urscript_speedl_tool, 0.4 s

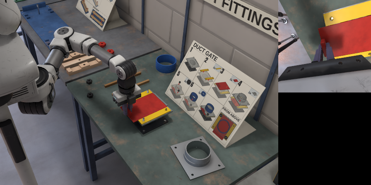R -44 944 982, 1 100 0, 84 -1 54, 12. Base. Camera 1030, 0 65 76, 100 -1 0

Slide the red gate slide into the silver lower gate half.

speedl(in_tool([0.001, 0.003, -0.001, 0.01, 0.00, 0.00]), a=5)
rq_move(241)
set_base([0.000, 0.000, 0.000])
